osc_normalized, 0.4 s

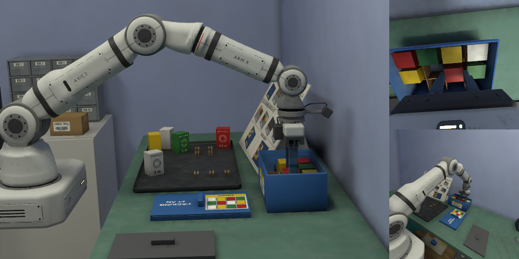R 747 -43 87, -1 0 -100, 1 -100 0, 44. Base. Camera 572 -1500 520, -4 98 -22, 100 4 -4

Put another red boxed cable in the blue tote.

[0.003, -0.001, -0.001, 0.001, 0.007, 0.000, -0.07, 0.000, 0.000, 0.000]
